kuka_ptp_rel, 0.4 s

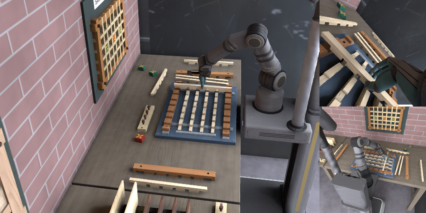R joints -47 23 -58 125 -27 40 103, 397 -141 55, 0 0 -100, 0 -100 0, 12, tips 12 25 104, 18 50 105, 3 50 105. Torso joints 522. Base. Camera 275 1659 1072, 17 -83 -54, -98 -18 -2

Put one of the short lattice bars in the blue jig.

PTP_REL {A1 0.73, A2 0.69, A3 0.60, A4 -0.12, A5 0.16, A6 -1.08, A7 -0.58}
GRIP(9.4)
